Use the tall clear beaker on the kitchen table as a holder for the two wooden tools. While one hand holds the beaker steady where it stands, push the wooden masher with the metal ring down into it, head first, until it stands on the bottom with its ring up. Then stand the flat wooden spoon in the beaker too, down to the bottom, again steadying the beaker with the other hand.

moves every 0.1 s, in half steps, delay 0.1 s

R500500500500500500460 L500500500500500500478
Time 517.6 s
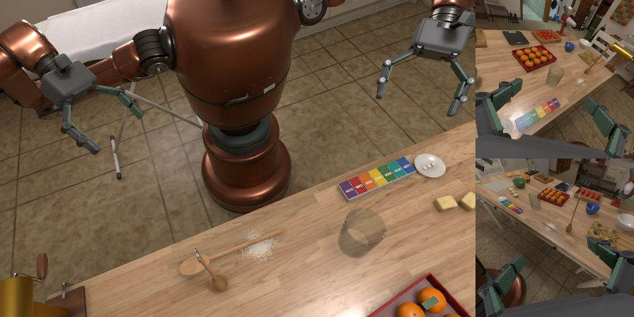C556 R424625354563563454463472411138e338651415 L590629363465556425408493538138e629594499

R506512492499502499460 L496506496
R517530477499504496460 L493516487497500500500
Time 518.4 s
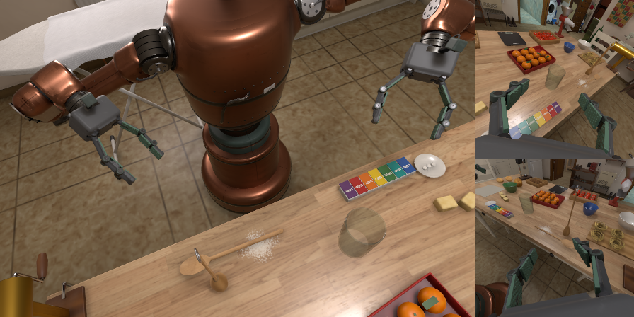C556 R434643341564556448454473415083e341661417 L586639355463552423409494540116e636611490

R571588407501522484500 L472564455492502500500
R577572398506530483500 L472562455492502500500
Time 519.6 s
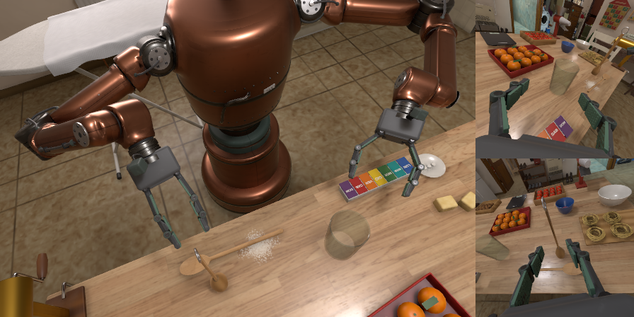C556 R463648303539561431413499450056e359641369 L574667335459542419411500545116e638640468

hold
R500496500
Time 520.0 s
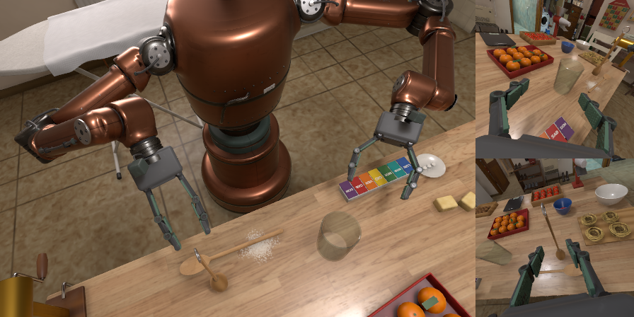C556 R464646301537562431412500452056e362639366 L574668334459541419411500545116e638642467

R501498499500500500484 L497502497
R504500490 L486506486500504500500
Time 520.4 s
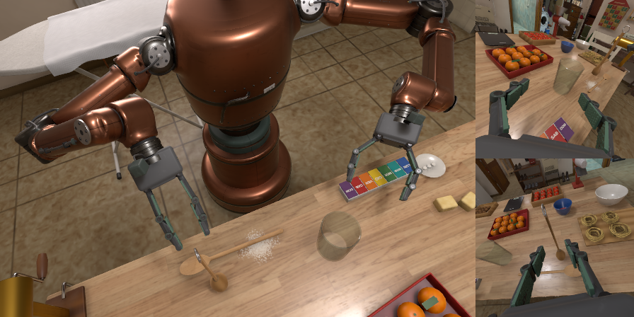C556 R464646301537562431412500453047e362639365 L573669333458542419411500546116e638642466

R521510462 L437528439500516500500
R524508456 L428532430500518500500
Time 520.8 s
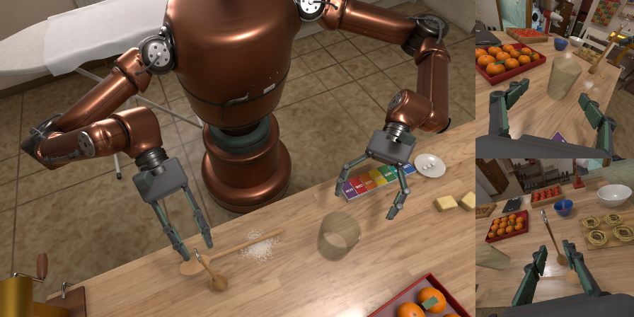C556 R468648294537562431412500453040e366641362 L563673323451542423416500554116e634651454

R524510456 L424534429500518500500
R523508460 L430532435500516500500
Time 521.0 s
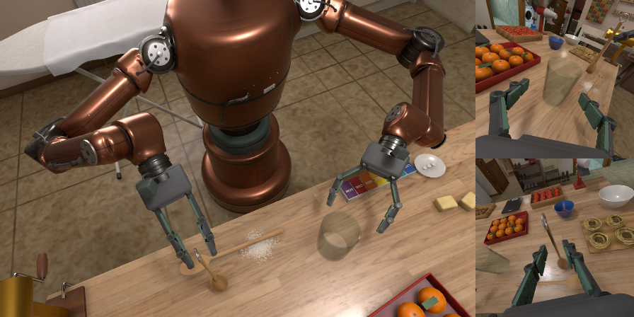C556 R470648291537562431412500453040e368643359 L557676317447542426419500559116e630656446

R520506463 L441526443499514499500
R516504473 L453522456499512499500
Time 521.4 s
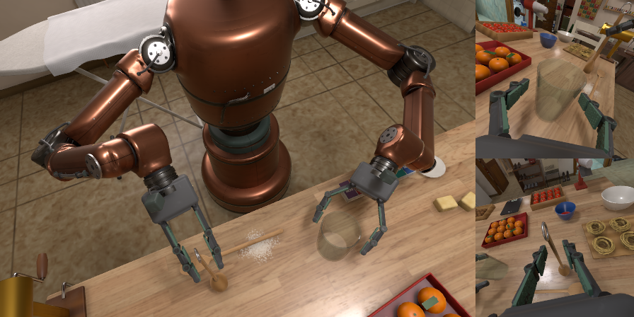C556 R473650285537562431412500452040e373644356 L548681308441542431424500565116e623663434

L489504491
hold
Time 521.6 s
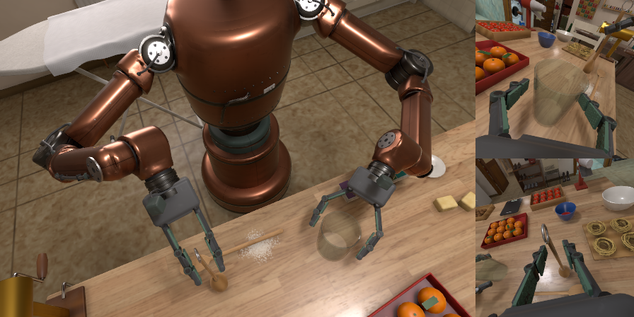C556 R473650284537562431412500452040e374645355 L546682307440542432425500566116e620665431

hold
hold
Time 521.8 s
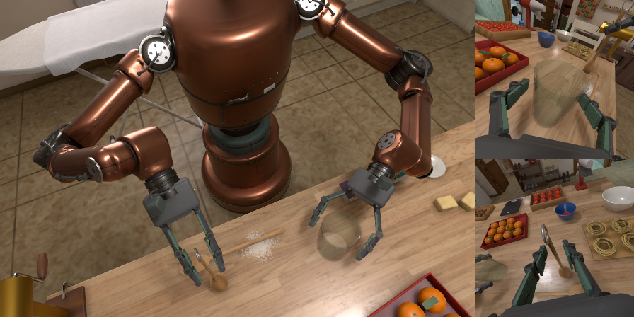C556 R474650284537562431412500452040e374645355 L546682306440542432425500566116e620665431

R500500500500500500460
hold
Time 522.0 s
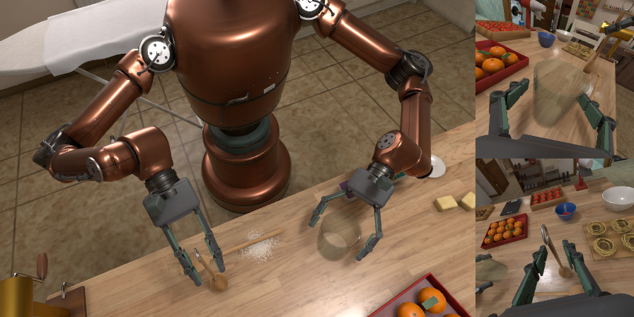C556 R474650284537562431412500452040e374645355 L546682306440542432425500566116e620665431

hold
hold
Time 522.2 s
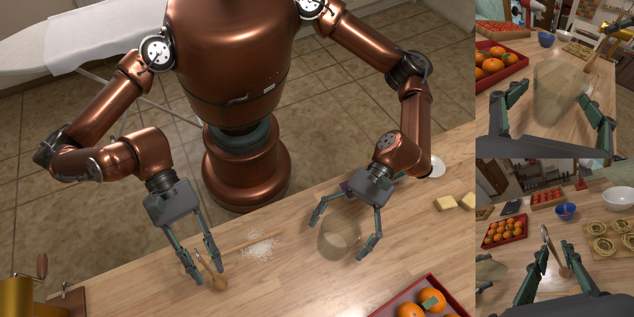C556 R474650284537562431412500452029e374645355 L546682306440542432425500566116e620665431

hold
hold
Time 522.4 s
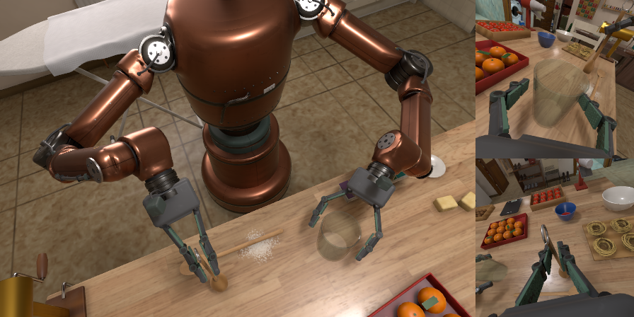C556 R474650284537562431412500452011e374645355 L546682306440542432425500566116e620665431

hold
hold
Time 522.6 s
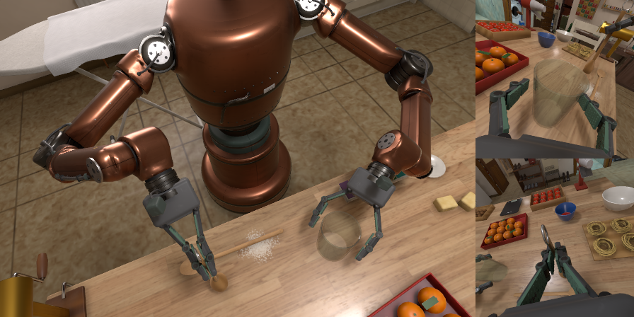C556 R474650284537562431412500452004e374645355 L546682306440542432425500566116e620665431

hold
hold
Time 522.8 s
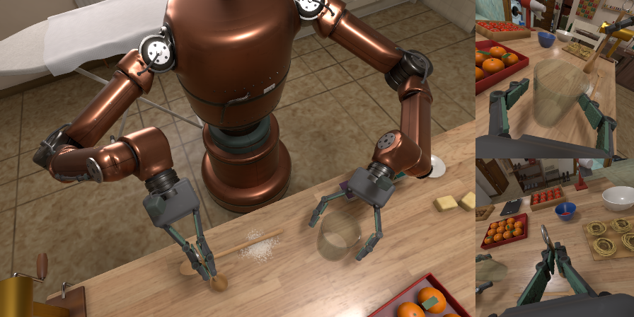C556 R474650284537562431412500452003e374645355 L546682306440542432425500566116e620665431

hold
hold
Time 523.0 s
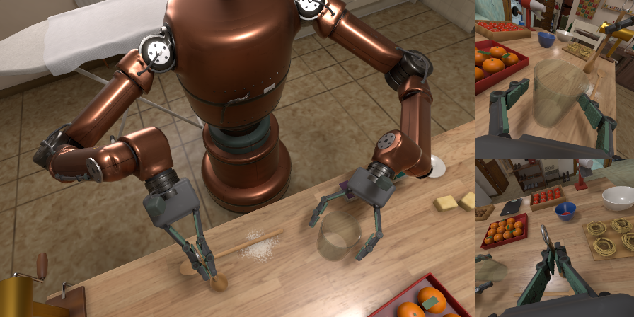C556 R474650284537562431412500452003e374645355 L546682306440542432425500566116e620665431

R501474501 L500500500500500500464
R503446503
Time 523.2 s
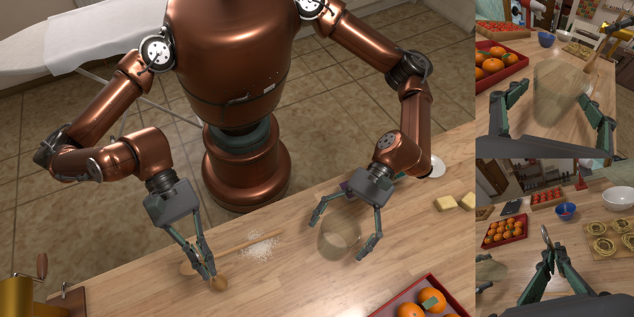C556 R474650284537562431412500452003e374645355 L546682306440542432425500566116e620665431

R520412506500496500500
R541394513500492500500 L500498503
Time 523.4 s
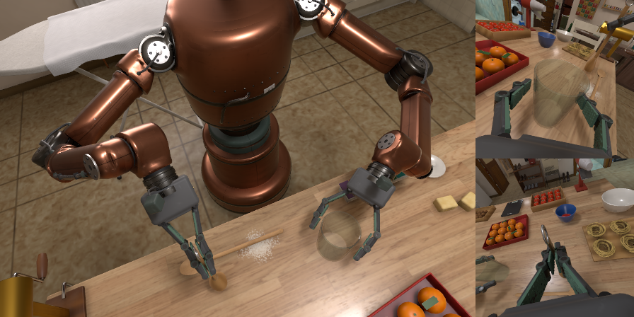C556 R474645284537562431412500452003e375644354 L546682306440542432425500566105e620665431

R569394519500488500500
R592402527499484499500
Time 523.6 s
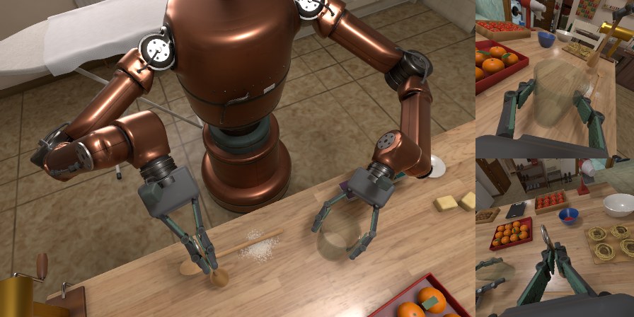C556 R477637285539562432413500450003e378640351 L546682306440542432425500566087e620665431

R607414531499480499500
R616422534499478499500
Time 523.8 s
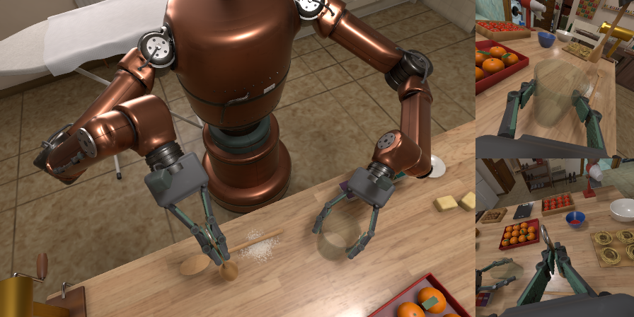C556 R485629287542562434415500447003e384636347 L546682306440542432425500566085e620665431

R620426536499478499500 L500500500500500500493
R623428536499478499500
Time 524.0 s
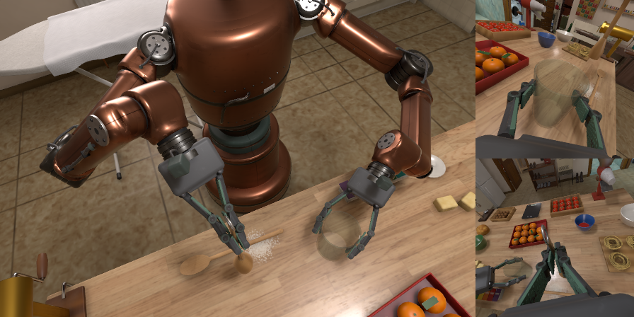C556 R492625289545562436418500443003e392633343 L546682306440542432425500566085e620665431

R624432537499476499500 L500502500
R626440536499476499500
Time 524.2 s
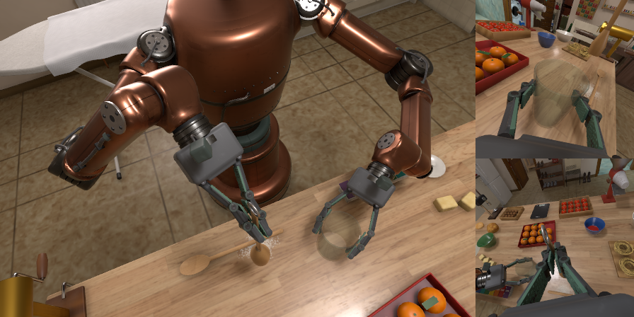C556 R504617293550562439423500437003e400630339 L546682306440542432425500566085e620665431

R630454537499476499500 L500504500
R634468539499476499500e612482479
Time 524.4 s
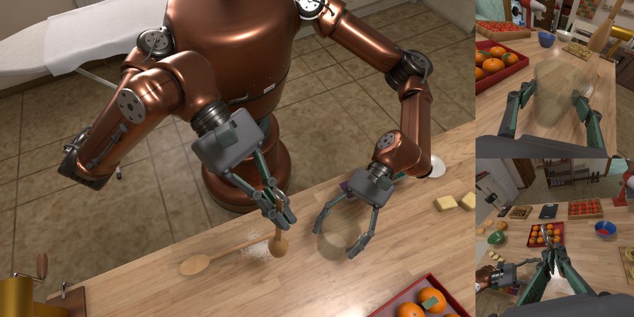C556 R514613296554562443427500432003e409627336 L546682306440542432425500566085e620665431

R637484539499474499500
R636496540499474499500
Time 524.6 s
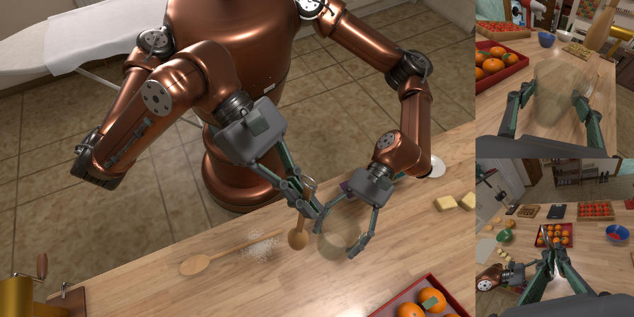C556 R525610299557562447432500427003e418625334 L546682306440542431425500566084e620665431

R624504537499476499500
R609506533499480499500
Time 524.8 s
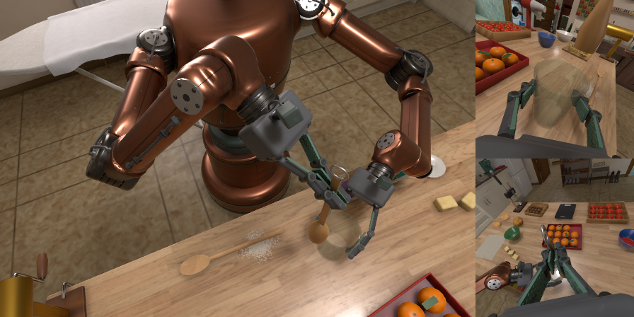C556 R536610302561562451437500422003e426624334 L546682306440542431425500566084e620665431

R588506526500484500500
R566504519500488500500
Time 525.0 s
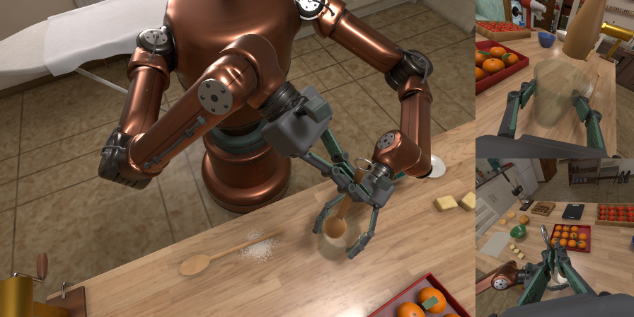C556 R545611305564562454442500419003e433624333 L546682306440542431425500566084e620665431

R540502511
hold
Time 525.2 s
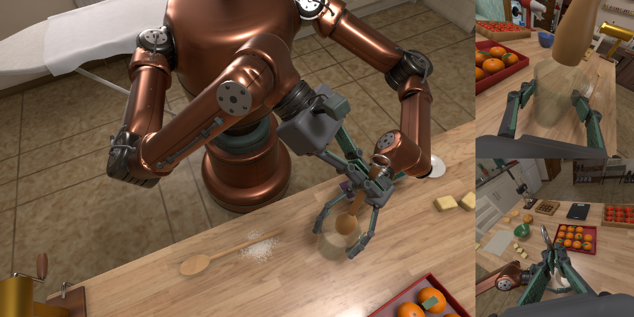C556 R550611306565562456444500417003e438624334 L546682306440542431425500566084e620665431

hold
hold
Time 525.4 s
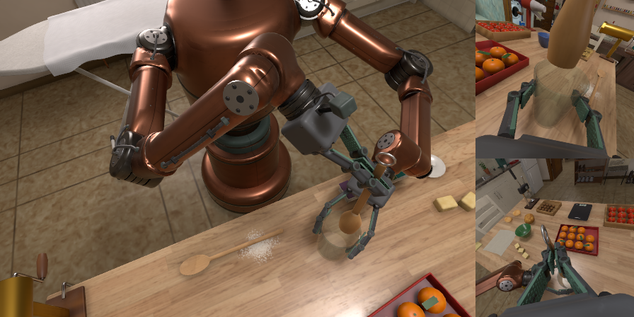C556 R551611307565562457445500417003e439624334 L546682306440542431425500566084e620665431

hold
R500520500
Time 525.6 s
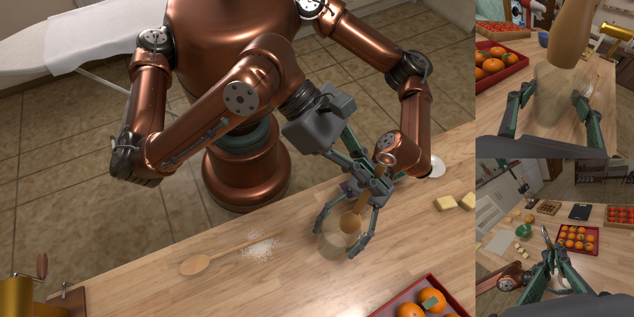C556 R551611307566562457445500416003e439624334 L546682306440542431425500566084e620665431

R500546500
R500580500
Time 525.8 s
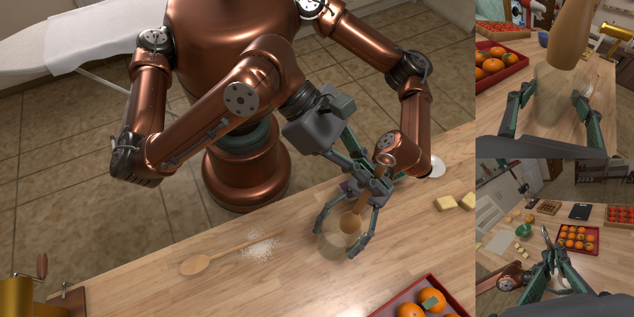C556 R551613307566562457445500416003e439624334 L546682306440542432425500566084e620665431

R500602500
R500618500e475580506
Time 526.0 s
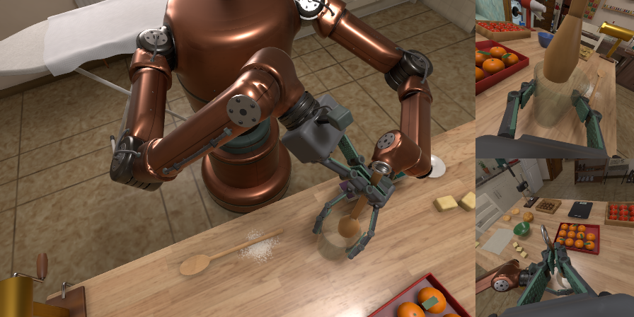C556 R552619307566562457445500417003e438628334 L546682306440542431425500566084e620665431

R499622501e475582508
R500614503
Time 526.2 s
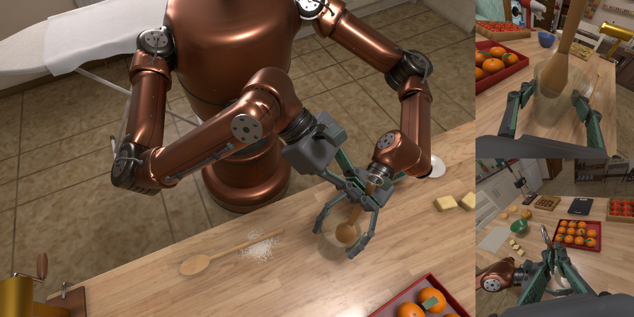C556 R552629307566562457445500417003e436634334 L546682306440542432425500566084e620665431

R499600501
R499578501
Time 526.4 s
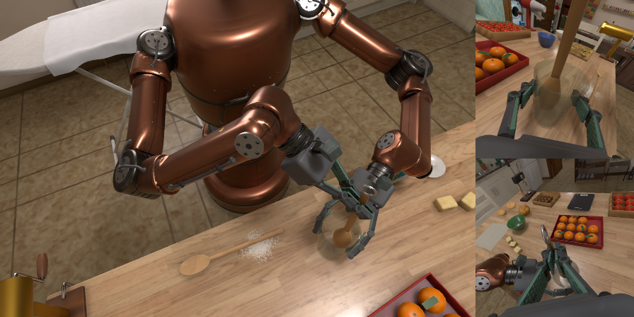C556 R552638307566562457445500417003e433640335 L546682306440542431425500566084e620665431

R499560501
R500542500
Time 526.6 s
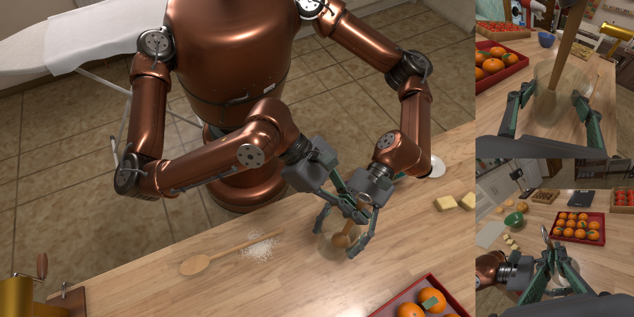C556 R552645307566562457445500416003e432645335 L546682306440542431425500566084e620665431

R500528500
hold
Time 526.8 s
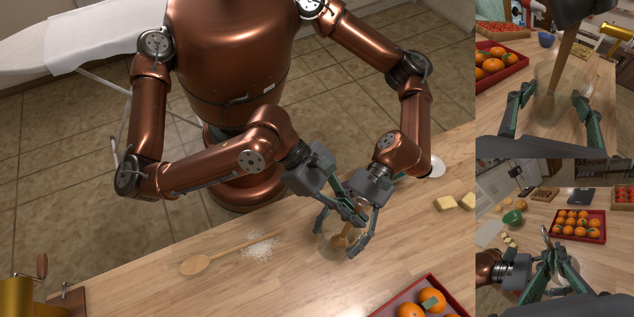C556 R551648307566562457445500417003e431647336 L546682306440542432425500566084e620665431

hold
hold
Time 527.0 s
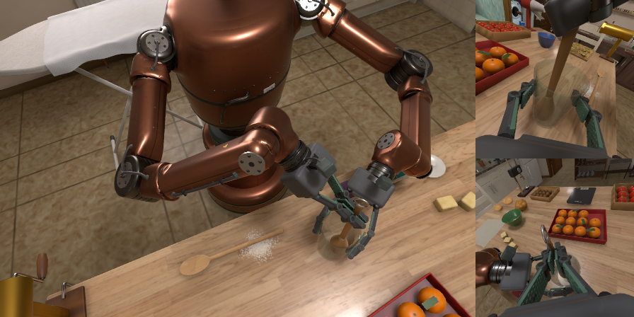C556 R552649307566562457445500416003e431648336 L546682306440542432425500566084e620665431

R500504500501500501528
hold
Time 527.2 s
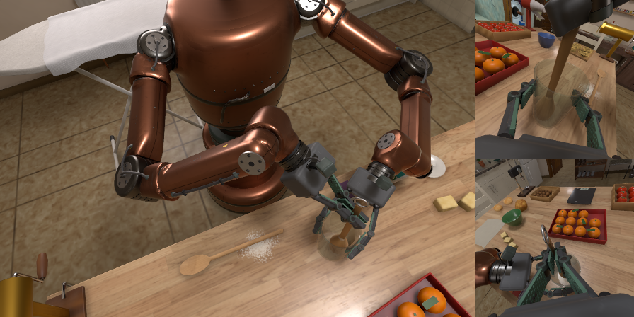C556 R552649307566562457445500416003e431648336 L546682306440542432425500566084e620665431

hold
hold
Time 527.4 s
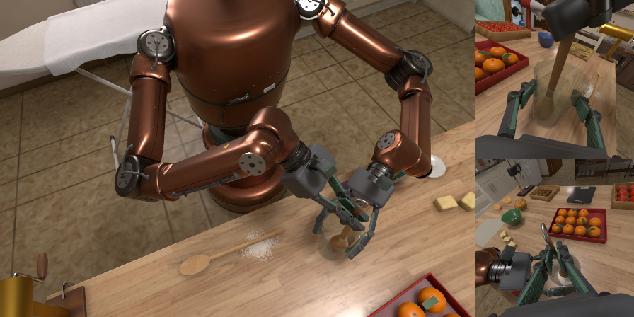C556 R552650307565562457445500416016e431648336 L546682306440542431425500566084e620665431

hold
hold
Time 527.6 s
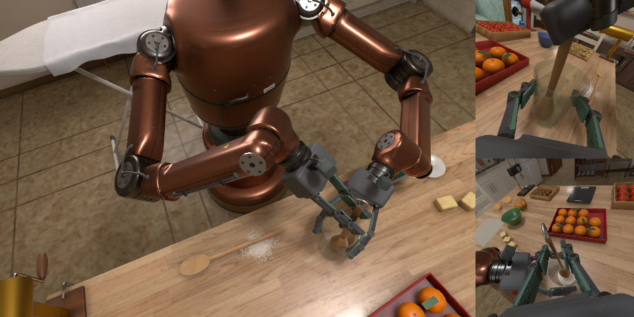C556 R552649307565562457445500416033e431648336 L546682306440542432425500566084e620665431

hold
hold
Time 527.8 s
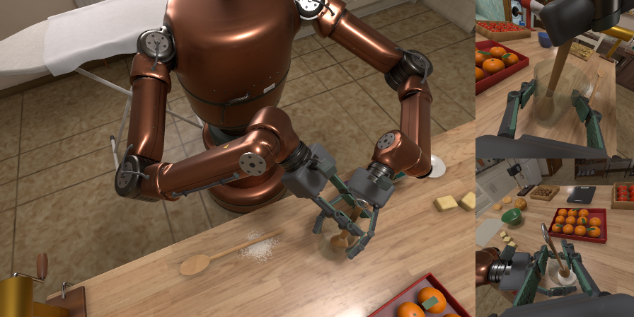C556 R552649307565562457445500416034e431648336 L546682306440542432425500566084e620665431

hold
hold
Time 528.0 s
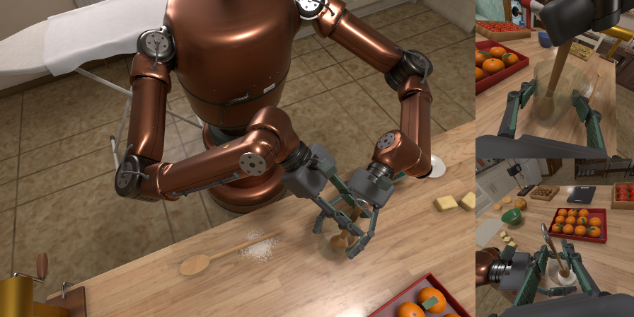C556 R552649307565562457445500416034e431648336 L546682306440542432425500566084e620665431

R483484511
R466468523
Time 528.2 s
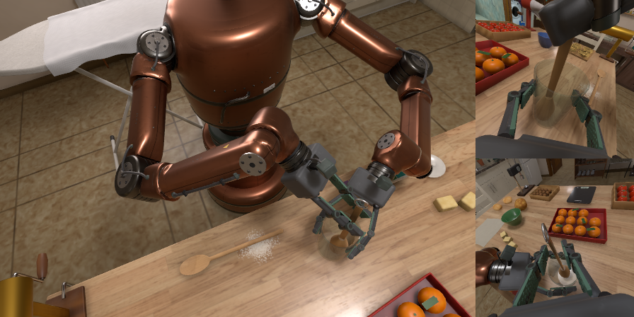C556 R552649307565562457445500416034e431648336 L546682306440542432425500566084e620665431

R439446538499498501500
R422440546500496506500
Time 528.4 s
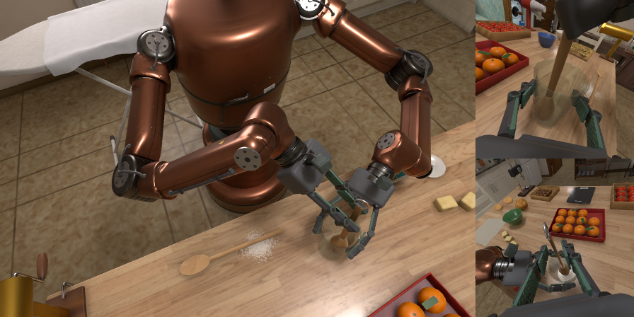C556 R549647309565562457445500416034e429647336 L546682306440542432425500566084e620665431

R421454542503488517500
R426480528504482530500
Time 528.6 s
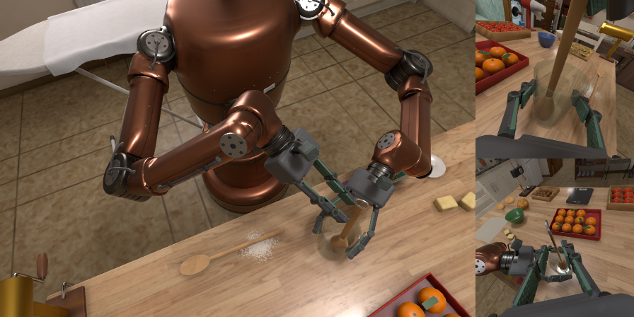C556 R542642312565563458446499416034e425645336 L546682306440542432425500566084e620665431

R438506514506478537500
R446520505507476541500
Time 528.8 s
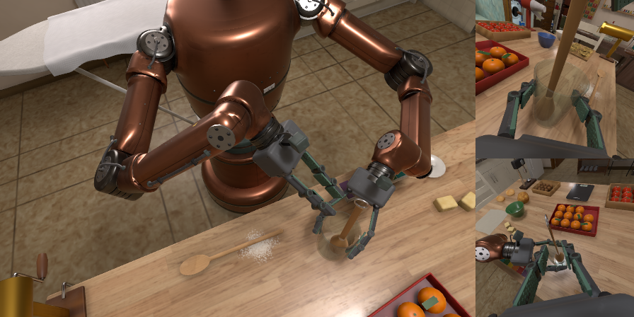C556 R536640315562568461451495413034e422641335 L546682306440542432425500566084e620665431

R452528503507474541500
R455530500507474541500
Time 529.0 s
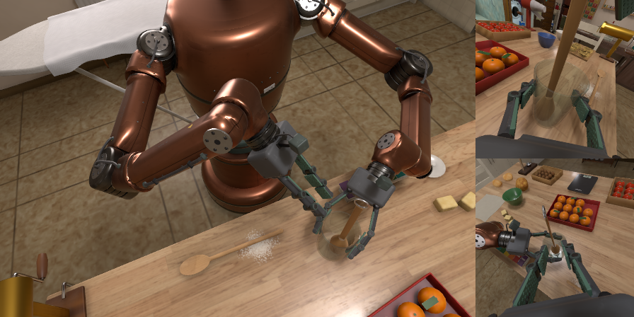C556 R532642315556576466457492410034e421638335 L546682306440542431425500566084e620665431

R456530498506474542500
R456530498506474542500
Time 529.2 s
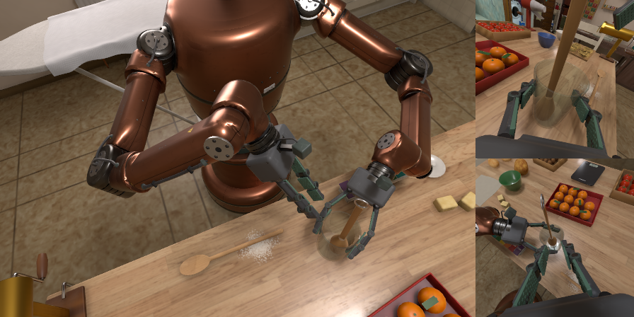C556 R528645315550582472465489407034e421636335 L546682306440542431425500566084e620665431

R456532498506474542500
R456532498506474540500
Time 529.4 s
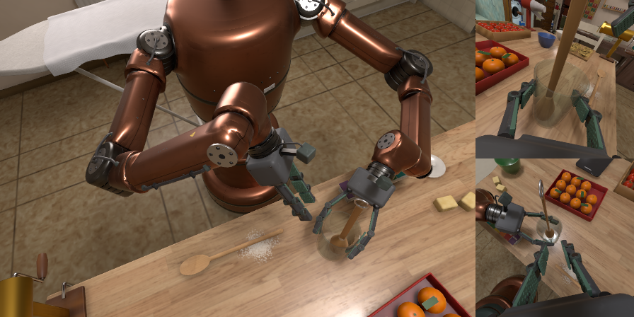C556 R525647315541588476474486404034e422633334 L546682306440542432425500566084e620665431

R456536498506474540500
R456540498506474540500e511462497
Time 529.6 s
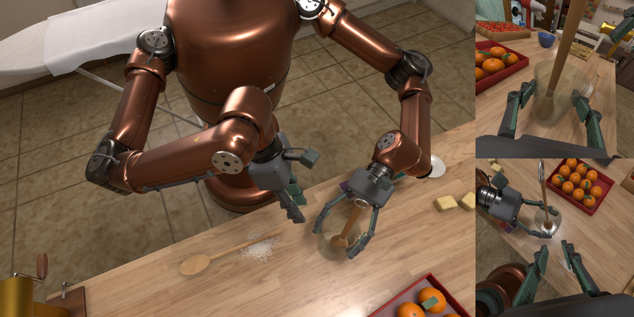C556 R521650314533592480483485403034e423631334 L546682306440542431425500566084e620665431

R456548498506476542500e507454499
R456552498504476541500e507448499
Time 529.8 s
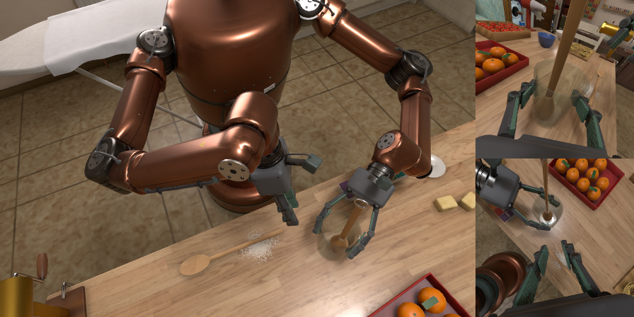C556 R518653314524596483492485401034e424629334 L546682306440542431425500566084e620665431

R456554498504476541500e511454500
R455556497504474541500e514458500
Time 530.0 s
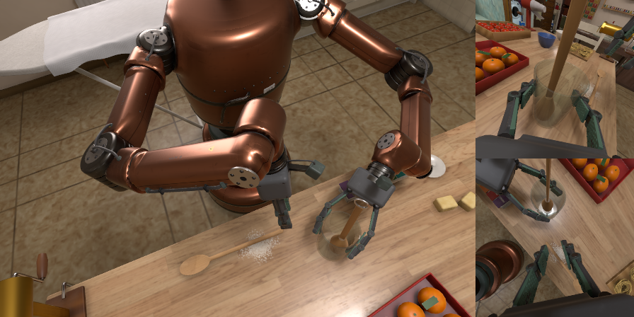C556 R514658314513598485500485401034e425624334 L546682306440542431425500566084e620665431

R455556497506474540500e520462500
R455556497507474541500e521464501
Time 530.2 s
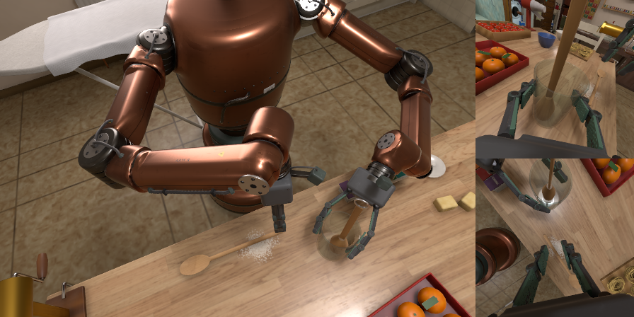C556 R511662314503599487509487401034e426621334 L546682306440542432425500566084e620665431

R455556497507474541500e524466501
R455556497506476540500e530468502
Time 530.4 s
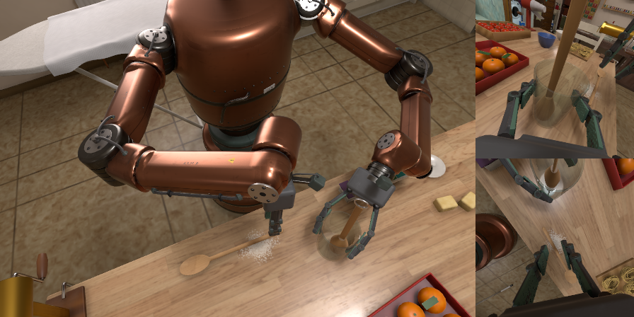C556 R507667314493599489517490402034e427618334 L546682306440542432425500566084e620665431

R460550497504478535500e530470502
R466544497503480531500e528468503
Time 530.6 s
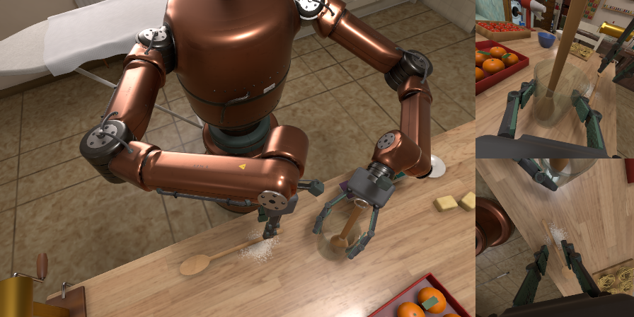C556 R504671313482598489525494403034e429615334 L546682306440542432425500566084e620665431

R473536498503484525500e525474503
R479526499503488520500e520480503
